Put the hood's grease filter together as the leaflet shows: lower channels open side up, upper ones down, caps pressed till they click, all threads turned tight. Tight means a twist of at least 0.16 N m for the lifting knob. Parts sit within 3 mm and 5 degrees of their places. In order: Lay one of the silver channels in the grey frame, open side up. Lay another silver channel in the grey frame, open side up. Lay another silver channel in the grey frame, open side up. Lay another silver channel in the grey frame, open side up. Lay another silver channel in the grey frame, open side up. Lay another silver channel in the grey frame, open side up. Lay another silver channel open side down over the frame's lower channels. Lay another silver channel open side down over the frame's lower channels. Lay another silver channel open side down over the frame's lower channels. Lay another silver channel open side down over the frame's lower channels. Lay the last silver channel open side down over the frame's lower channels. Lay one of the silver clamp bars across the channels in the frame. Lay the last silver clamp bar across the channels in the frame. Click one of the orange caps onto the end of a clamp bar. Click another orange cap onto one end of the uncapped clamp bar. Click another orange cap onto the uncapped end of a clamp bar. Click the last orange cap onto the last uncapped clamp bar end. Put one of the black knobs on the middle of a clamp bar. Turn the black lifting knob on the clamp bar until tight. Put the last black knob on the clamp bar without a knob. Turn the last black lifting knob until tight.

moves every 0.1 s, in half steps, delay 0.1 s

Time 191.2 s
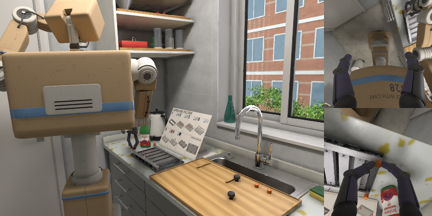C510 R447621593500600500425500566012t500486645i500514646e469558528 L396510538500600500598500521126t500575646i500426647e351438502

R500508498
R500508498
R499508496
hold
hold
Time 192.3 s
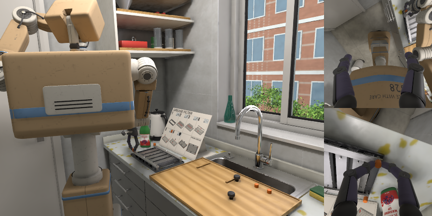C510 R447624593500600500425500566012t500486645i500514646e469558528 L396510538500600500598500521126t500575646i500426647e351438502

Rt500508497i500488496
Rt500501499i500498499
Rt500498500i500502500
Rt500496500i500503500
Rt500496500i500504500
hold
Rt500497500i500503500
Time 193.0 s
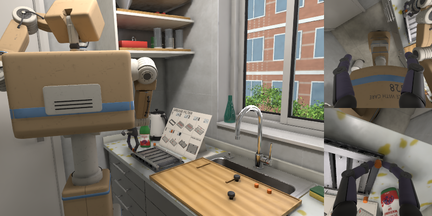C510 R447624593500600500425500566020t500481645i500518646e469558528 L396510538500600500598500521126t500575646i500426647e351438502

hold
R499490496
R500474498t500499501i500501501
R498466499
hold
hold
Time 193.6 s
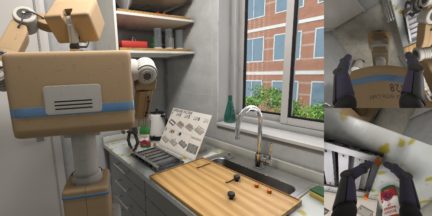C510 R447620593500600501425500566026t500478646i500521647e469558528 L396510538500600500598500521126t500575646i500426647e351438502

hold
R500498498
Rt500504500i500496500
Rt500506500i500494500
Rt500506500i500494500
Rt500506500i500494500
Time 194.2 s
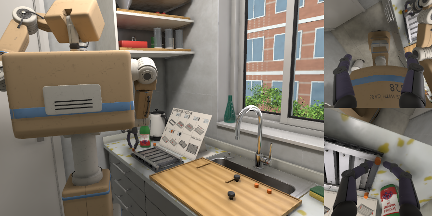C510 R447620593500600500425500566020t500482646i500518647e469558528 L396510538500600500598500521126t500575646i500426647e351438502

Rt500506500i500494500
Rt500506500i500494500
Rt500506500i500494500
Rt500506500i500494500
Rt500502499i500497499
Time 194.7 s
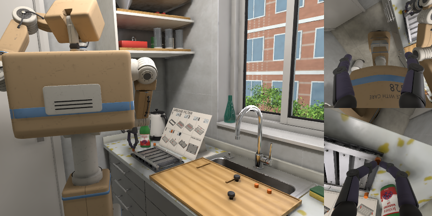C510 R447620593500600500425500566002t500491646i500510647e469558528 L396510538500600500598500521126t500575646i500426647e351438502

R499498496t500508497i500488495
R499500496t500515492i500477488
R500502498t500519490i500472484
Rt500512494i500482491
R500502498t500515492i500478487
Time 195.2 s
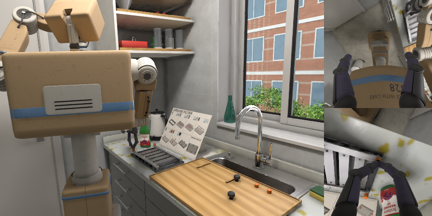C510 R447620593500600501425500566000t500495645i500506646e469558528 L396510538500600500598500521126t500575646i500426647e351438502

Rt500520488i500470481
R499504496
hold
R501506496t500520489
R501508496
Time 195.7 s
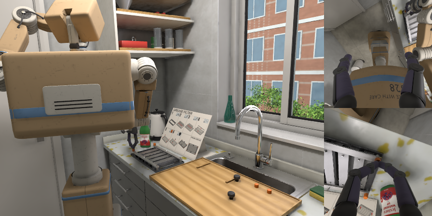C510 R447621593500600501425500566000t500495645i500505646e469558528 L396510538500600500598500521126t500575646i500426647e351438502

R501510496
hold
R501510496
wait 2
R501502496t500518490i500472483
R501494496t500510494i500483490
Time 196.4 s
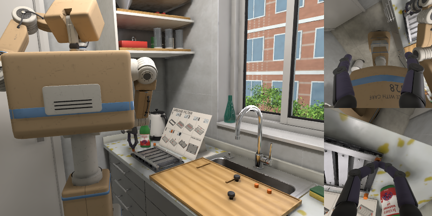C510 R447621593500600501425500566000t500495645i500505646e469558528 L396510538500600500598500521126t500575646i500426647e351438502

R501492496t500491500i500506499
Rt500483501i500516501
Ri500516501
hold
hold
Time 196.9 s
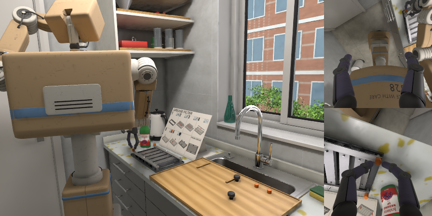C510 R447620593500600500425500566022t500480646i500518646e469558528 L396510538500600500598500521126t500575646i500426647e351438502

R500500498
R500510498
R500520498
R500518498
R500508498
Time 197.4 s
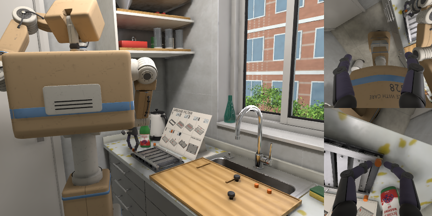C510 R447623593500600500425500566027t500478646i500522646e469558528 L396510538500600500598500521126t500575646i500426647e351438502

R497502497
hold
R499498496
Rt500505500i500495500
hold
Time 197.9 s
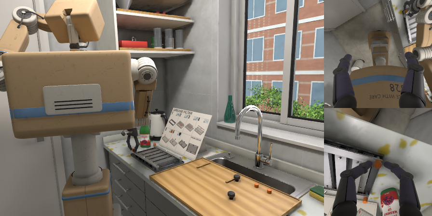C510 R447624593500600500425500566027t500478646i500522646e469558528 L396510538500600500598500521126t500575646i500426647e351438502

Rt500505500
Rt500505500i500495500
Rt500504500i500495500
Rt500502499i500497499
Rt500506497i500492496
Rt500509496i500487494
R500496498t500509496
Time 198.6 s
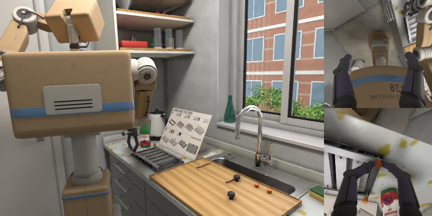C510 R447625593500600500425500566013t500485646i500515646e469558528 L396510538500600500598500521126t500575646i500426647e351438502

R500494498t500509496i500487495
R500492498
R500490498t500509497
R500490498
hold
hold
R499496496
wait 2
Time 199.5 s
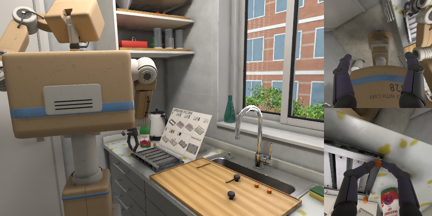C510 R447624593500600500425500566013t500485646i500515646e469558528 L396510538500600500598500521126t500575646i500426647e351438502

hold
R500496498
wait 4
Rt500504499i500493498
Rt500499500i500501500
R499496496t500498500i500502500
Rt500496500i500504500
Rt500494500i500505500
hold
Rt500497500
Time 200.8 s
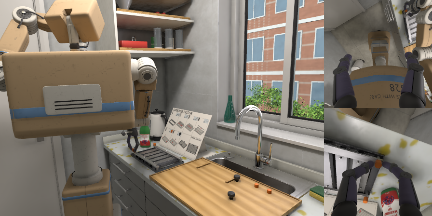C510 R447624593500600500425500566021t500481646i500519646e469558528 L396510538500600500598500521126t500575646i500426647e351438502

hold
R501484498
R503466497t500501500
R521460485501502498500
R549466464501506498500
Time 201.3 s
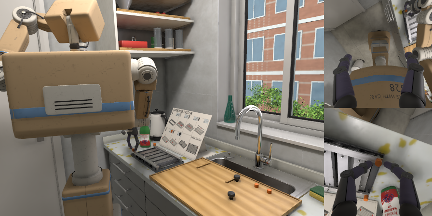C510 R447621593500600501425500566027t500478646i500521647e469559528 L396510538500600500598500521126t500575646i500426647e351438502

R573480446501510496500
R588490436501512496500
R591496431501512496500
R589498432501512496500
R588498430501512494500
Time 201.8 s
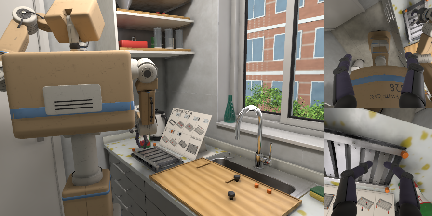C510 R465617580503600503430500572026t500479646i500522647e479567513 L396510538500600500598500521126t500575646i500426647e351438502

R590498429501512494500
R588498430499512494500
R590498429499514494500
R590498429498514492500
R588498430498514492500
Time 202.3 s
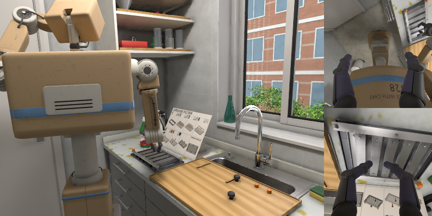C510 R489617563507600503439502579026t500479646i500522647e488570494 L396510538500600500598500521126t500575646i500426647e351438502

R589496432496514493500
R589496432496514493500
R589498432496514493500
R591498431496514493500
R589496434496514493500
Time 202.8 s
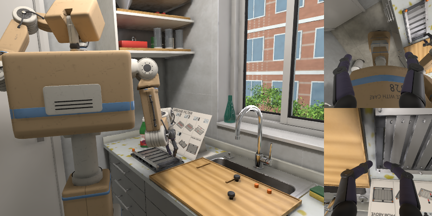C510 R512617546512599500449506586026t500479646i500522647e491570480 L396510538500600500598500521126t500575646i500426647e351438502

R591496433498514490500
R589496432498514490500
R587496432498514490500
R586498430498514492500
R588498428498514492500
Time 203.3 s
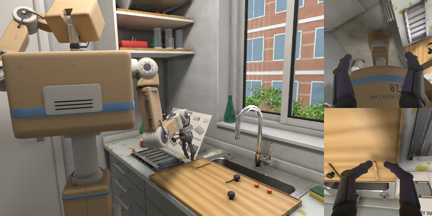C510 R535616529518598496461511591026t500479646i500522647e490569474 L396510538500600500598500521126t500575646i500426647e351438502

R585498426500514490500
R585498424502512489500
R583498423504512489500
R583498423504512489500
R581498423504510489500
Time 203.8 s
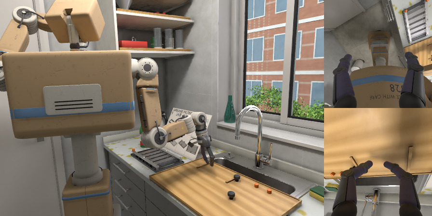C510 R558616510524597495472512595026t500479646i500522647e488569476 L396510538500600500598500521126t500575646i500426647e351438502

R580498422504510489500
R578500420505510488500
R578498420506510490500
R578500422506510490500
R578500422508510490500
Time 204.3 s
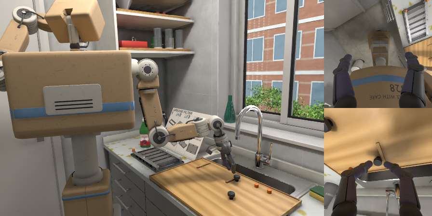C510 R579616490531595497482509598026t500479646i500522647e494570487 L396510538500600500598500521126t500575646i500426647e351438502

R581500423508510490500
R582500427508508492500
R581502436507508494500
R577508443507508494500
R558514460505506495500
